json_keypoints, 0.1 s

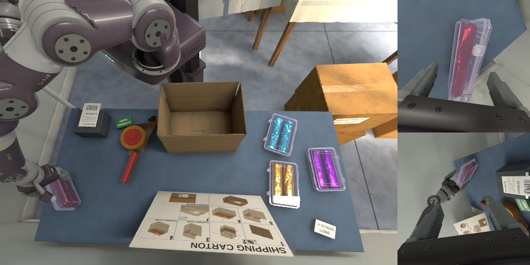R 379 -145 324, 53 60 -59, -54 -29 -79, 81. L 593 114 106, 21 -3 -98, 97 -15 22, 94. Base. Camera 229 540 825, -22 -26 -94, -72 69 -2
{"right": {"points": [315.3, -217.7, 394.7, 406.6, -130.5, 363.3, 352.3, -160.2, 284.1]}, "left": {"points": [566.8, 117.7, 223.2, 647.4, 105.6, 118.4, 537.6, 122.2, 93.8]}, "base": [0.0, 0.0, 0.000]}

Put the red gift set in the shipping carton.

{"right": {"points": [315.6, -217.6, 394.7, 406.9, -130.4, 363.2, 352.6, -160.1, 284.0]}, "left": {"points": [569.2, 117.7, 196.3, 650.2, 105.6, 91.7, 540.2, 122.2, 66.7]}, "base": [0.0, -0.1, 0.000]}
